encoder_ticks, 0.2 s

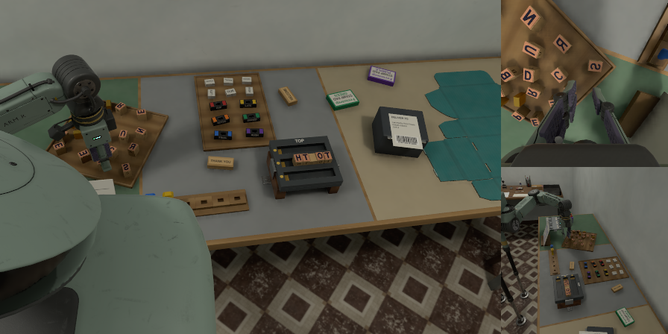R joints -69 99 78 125 -105 -95 11, 605 35 63, 0 0 -100, -93 -37 0, 27. Torso joints 608. Base. Camera -33 -188 865, 59 -12 -80, -11 -99 7
1261,3174,2931,3471,858,969,2174,27,608,0,0,2048

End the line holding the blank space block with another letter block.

1261,3176,2934,3462,859,970,2152,33,608,0,0,2048
